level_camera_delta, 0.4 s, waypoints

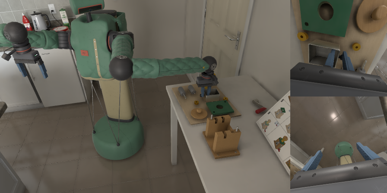R -574 463 884, 0 100 0, -97 0 25, 110. L 311 764 1047, 0 100 0, -100 0 -7, 24. Base. Camera 824, -5 58 81, 100 8 0

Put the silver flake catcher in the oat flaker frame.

R500500500 L500500499500500500476 B500500500
